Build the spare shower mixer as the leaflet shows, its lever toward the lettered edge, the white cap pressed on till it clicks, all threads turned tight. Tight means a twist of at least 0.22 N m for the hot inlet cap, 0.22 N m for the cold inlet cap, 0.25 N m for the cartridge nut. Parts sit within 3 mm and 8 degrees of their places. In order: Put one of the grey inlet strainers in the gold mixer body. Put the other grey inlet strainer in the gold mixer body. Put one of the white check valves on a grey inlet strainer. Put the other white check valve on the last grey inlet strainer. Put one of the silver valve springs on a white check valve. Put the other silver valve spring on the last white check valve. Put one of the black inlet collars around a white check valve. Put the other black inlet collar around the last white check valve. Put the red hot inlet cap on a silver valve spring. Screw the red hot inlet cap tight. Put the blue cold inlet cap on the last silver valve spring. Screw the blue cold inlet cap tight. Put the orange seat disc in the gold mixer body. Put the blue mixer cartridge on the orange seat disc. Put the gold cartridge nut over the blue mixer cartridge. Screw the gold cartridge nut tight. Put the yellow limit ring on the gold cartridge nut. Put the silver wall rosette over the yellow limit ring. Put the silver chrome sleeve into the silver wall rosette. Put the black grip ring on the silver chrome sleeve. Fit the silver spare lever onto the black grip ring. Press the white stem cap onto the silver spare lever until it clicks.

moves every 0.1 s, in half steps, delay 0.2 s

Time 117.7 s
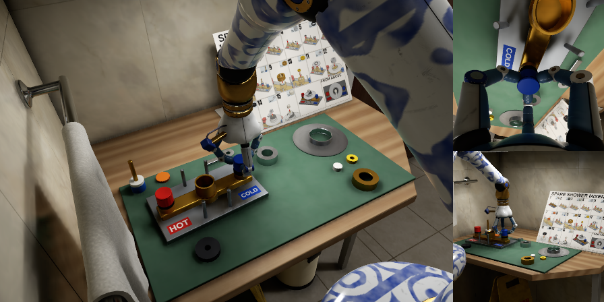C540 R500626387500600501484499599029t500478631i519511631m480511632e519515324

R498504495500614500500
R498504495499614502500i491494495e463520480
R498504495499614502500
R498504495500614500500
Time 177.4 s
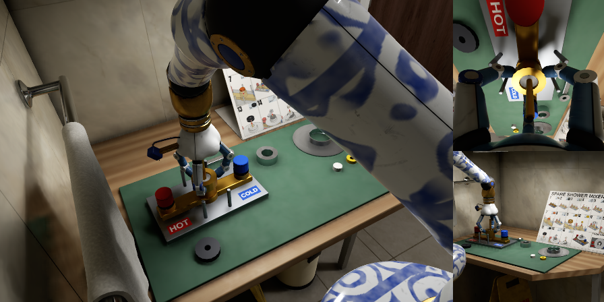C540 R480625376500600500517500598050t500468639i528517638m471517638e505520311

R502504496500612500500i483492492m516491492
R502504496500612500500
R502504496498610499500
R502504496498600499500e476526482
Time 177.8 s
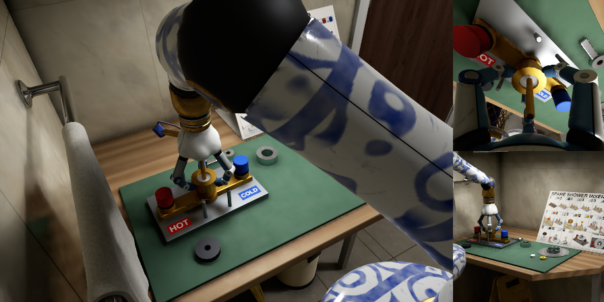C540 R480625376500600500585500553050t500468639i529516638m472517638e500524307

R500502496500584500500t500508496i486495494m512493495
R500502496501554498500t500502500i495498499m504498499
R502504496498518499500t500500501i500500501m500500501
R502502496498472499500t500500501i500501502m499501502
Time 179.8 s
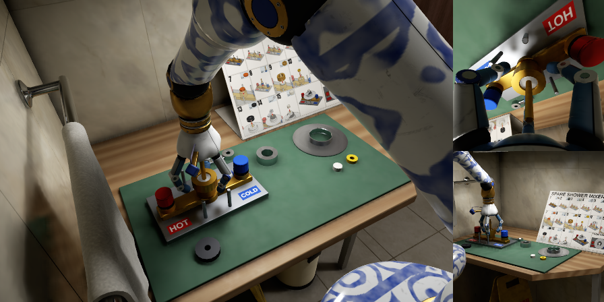C540 R480626375500600501411500546067t500458644i536521644m464521644e512516317

R502500501500388500500
R502500501500388500500
R500498500500388500500e520498518
R500498500501390498500
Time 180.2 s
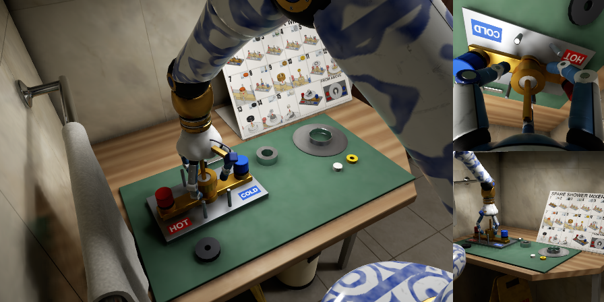C540 R480626376500600500406500465067t500458644i536521644m464521644e517515322

R500500500501390498500
R502500501500388500500
R502500501500390500500t500502497i498499497m502499497
R500500500500404500500t500506493i493496490m507496490
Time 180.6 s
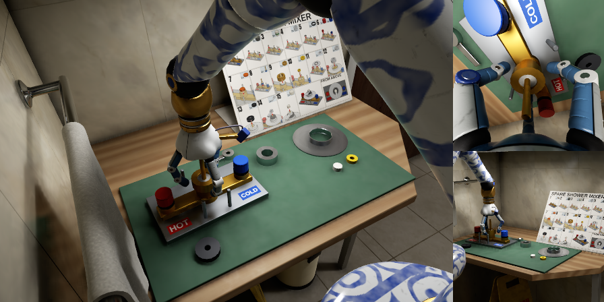C540 R480626376500600500463500407067t500458644i536521644m464521644e522514326

R500500500500424500500t500512489i490494489m509495489
R500500500502456501500t500510495i496497499m504498499
Ri492495500m508496500
Rt500509499i487492497m515492497
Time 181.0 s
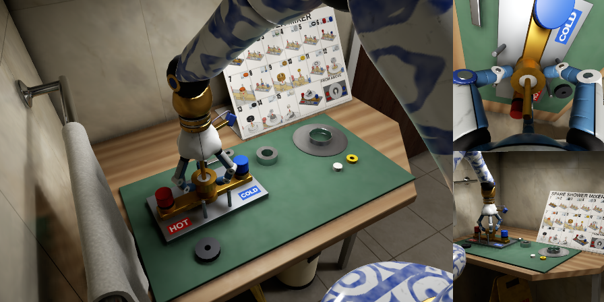C540 R480626376500600500527500404052t500466637i529517635m470517635e527514331

Rt500511497i483491493m517490493
R500500500500504500500i484492493m516491493
R500500500500526500500m516492493
R500500500500556500500e483498485
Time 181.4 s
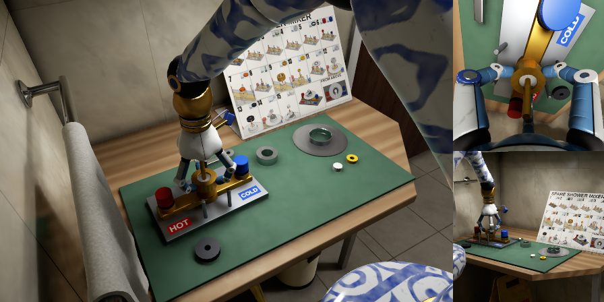C540 R480626376500600500529500404050t500467638i529516638m471516638e527514331

R500500500497584501500
R500500500497602501500i484493493
R501500498500610500500
R501500498500612500500
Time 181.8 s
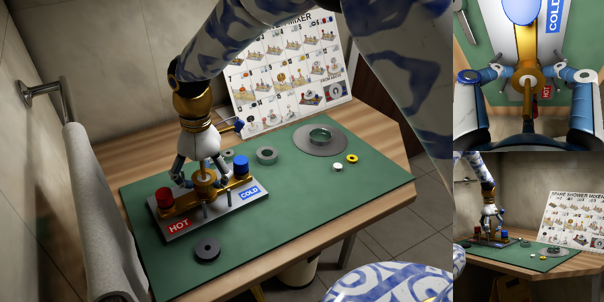C540 R480626376500600500482500402050t500467638i529515638m472516638e525514329

R501500498500610500500e472504475
R501500498498612499500
R501500498500612500500
R501500498500612500500
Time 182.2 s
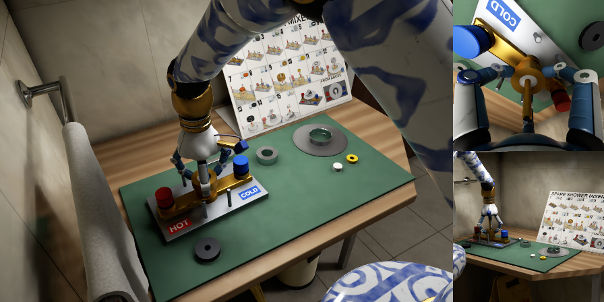C540 R480626376500600500415500447050t500467638i528516638m471516638e520514324

R501500498499612502500e474508476
R501500498499612502500
R501500498500612500500
R501500498500612500500t500509497i484493493m517491492
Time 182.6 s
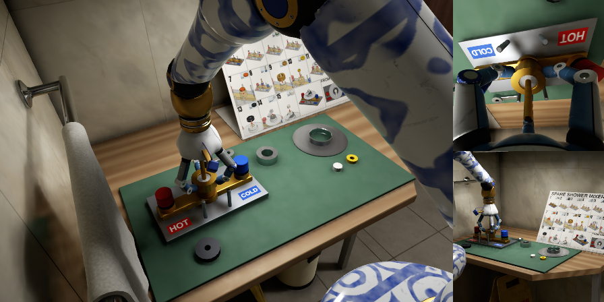C540 R480626376500600500402500518050t500467638i528516638m471516638e514516319

R501500498499610502500
R501502498499610502500e473514478
R501502498500612500500
R500502496500608500500
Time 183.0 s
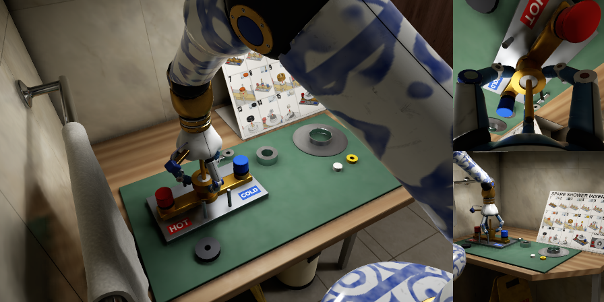C540 R480626376500600500456500590050t500468638i528517638m471517638e509518315

R500502496500588500500
R501502498500568500500
R501502498500558500500i482493492
R501502498500554500500
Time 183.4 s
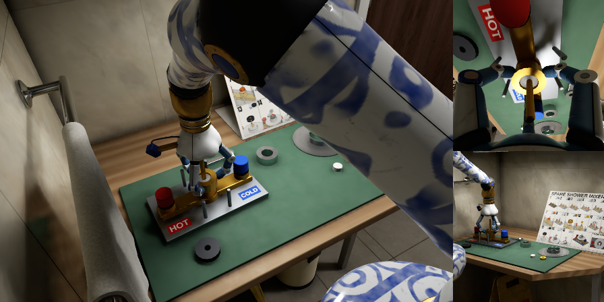C540 R480626376500600500527500596050t500468638i529517638m472517638e504521310

R502502496500554500500e485512486
R502502496500556500500
R500502496500556500500
R501502498500556500500t500508498i481495493m515489493
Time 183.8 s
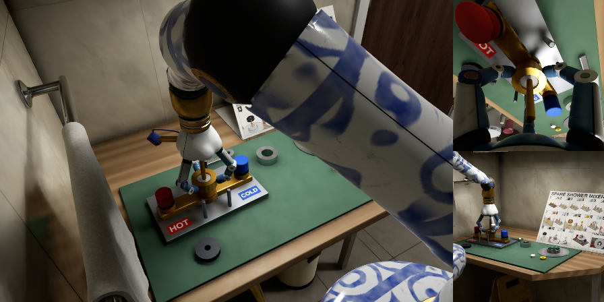C540 R480626376500600500563500577050t500468638i529517638m472518637e501523308

R501502498500556500500
R502502496500554500500
R502502496498542499500
R501502498498528499500i479498492m513487493
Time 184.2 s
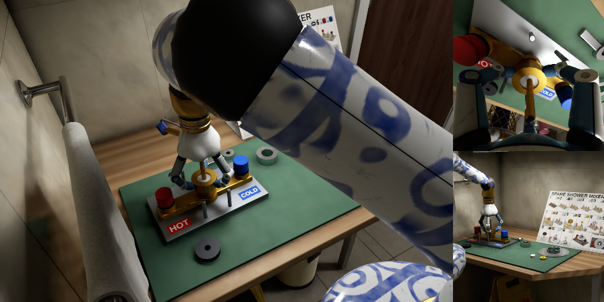C540 R480626376500600501589500545050t500468639i530515638m473519637e499525306

R500500500500490500500
Ri477499492m511485493
hold
Ri481495492
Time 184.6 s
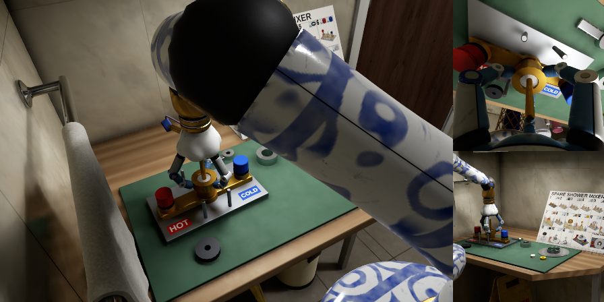C540 R480626376500600500592500539050t500467639i529517638m473518637e498526306

hold
R500500500
hold
hold
hold
R500500500500500500500
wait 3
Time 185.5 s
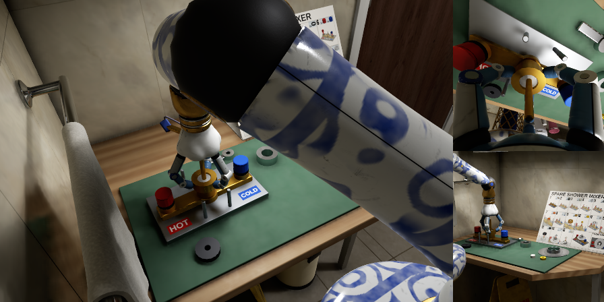C540 R480626376500600500592500540050t500467639i528518638m472518638e499526306

R501500498t500509496i487495495m511490495
R500500496503498499500t500502500i495499499m504496499
R500500496503496499500t500499501i500500501m500500501
R499498497t500498502i501501502m499501502
R501486498500502500500t500499502i500501503m498501503
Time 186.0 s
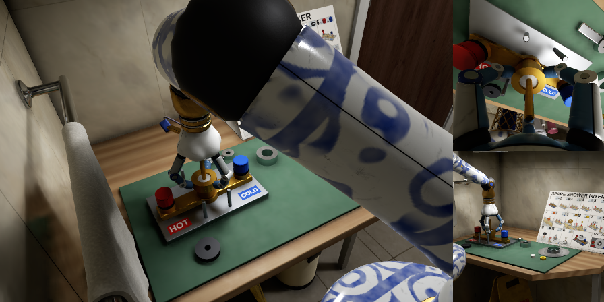C540 R480626376500600501591500541051t500467640i528518639m472518638e499525306

R500468500500506500500t500498503i501501503m498501504
R500440500t500497504i502501505m497501505
R503420499
R508422502t500497502i503500502m497501502
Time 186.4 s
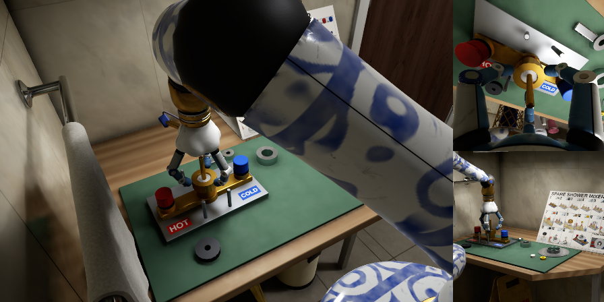C540 R480621376500600501592500540056t500464643i531520642m470519642e500524305

R517438506498498499500t500499498i502499497m499499497
R542458514498490499500t500505492i496496489m504496489
R570476520501482498500t500508488i493495488m507495489e526476510
R593494529501470498500t500509490i492495491m508495492e533476520
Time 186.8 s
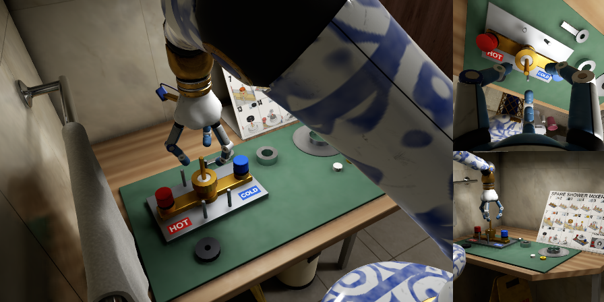C540 R481607376499600501592500540061t500461645i533520644m467520644e505517303

R606512533500456500500t500505498i500500501m500500501e539478534
R614524535498442499500t500501501i495497498m505497497
R612528534501434498500t500494503i498499499m502499499
R612530534501428498500t500499497i499499497m501500498
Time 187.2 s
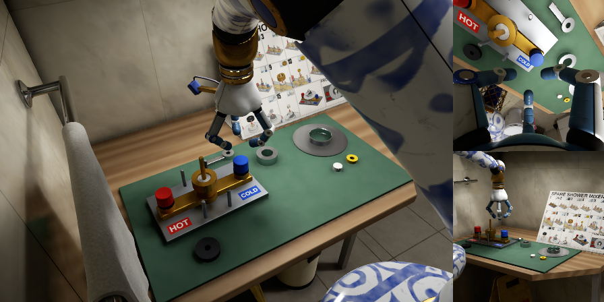C540 R503606383499600501577500564044t500471635i527515635m474515635e512511307

R612532534501424498500t500502497i500500499m500500499
R612532534501422498500t500505497m499500500
R615534533501420498500t500501499m500499500
R612532534501426498500t500502499
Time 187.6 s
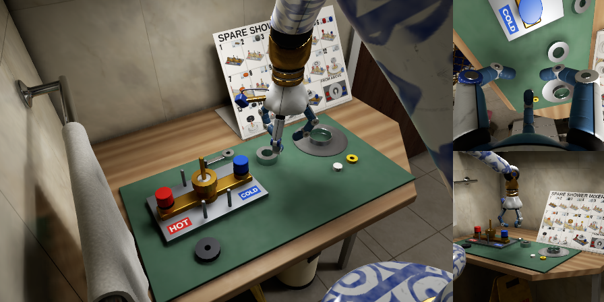C540 R527613390500600500533500595042t500470633i525514632m476514632e523508319

R612532534501432498500e553512556
R611536533501440498500e553518556
R607540531501450498500e555524555
R594546525500464500500e551530551
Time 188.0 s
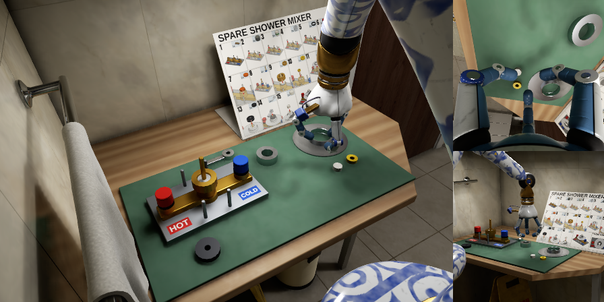C540 R551620397500600500480500598040t500472632i524514632m476513633e535509331

R574550522502478501500
R543546512501490498500
R518534504501496498500
R504518502
